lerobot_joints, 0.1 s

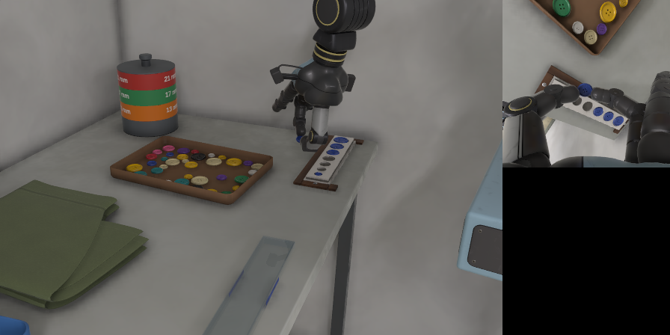R joints 7 17 -5 139 10 8 27, 543 -104 73, 27 -6 -96, 64 -74 23, 17, tips 0 -23 158, 30 115 166, 0 17 160, -30 117 163. Torso joints 436. Base. Camera 108 836 479, 46 -78 -42, -86 -51 0
{"j1.pos": 7.0, "j2.pos": 17.1, "j3.pos": -5.5, "j4.pos": 138.7, "j5.pos": 9.6, "j6.pos": 8.2, "j7.pos": 26.7, "grip.pos": 11, "thumb_x.pos": 0.0, "thumb_y.pos": -22.7, "thumb_z.pos": 158.2, "index_x.pos": 30.3, "index_y.pos": 114.5, "index_z.pos": 165.5, "middle_x.pos": 0.0, "middle_y.pos": 17.4, "middle_z.pos": 160.3, "ring_x.pos": -30.3, "ring_y.pos": 117.4, "ring_z.pos": 163.4, "t1.pos": 436.0, "forward.pos": 0.0, "left.pos": 0.0, "turn_left.pos": 0.0}

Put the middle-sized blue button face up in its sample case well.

{"j1.pos": 11.5, "j2.pos": 16.8, "j3.pos": -3.1, "j4.pos": 139.1, "j5.pos": 5.5, "j6.pos": 8.5, "j7.pos": 19.1, "grip.pos": 1, "thumb_x.pos": 0.0, "thumb_y.pos": -21.4, "thumb_z.pos": 157.2, "index_x.pos": 30.3, "index_y.pos": 118.6, "index_z.pos": 161.7, "middle_x.pos": 0.0, "middle_y.pos": 14.6, "middle_z.pos": 159.2, "ring_x.pos": -30.3, "ring_y.pos": 118.7, "ring_z.pos": 162.4, "t1.pos": 436.0, "forward.pos": 0.0, "left.pos": 0.0, "turn_left.pos": 0.0}
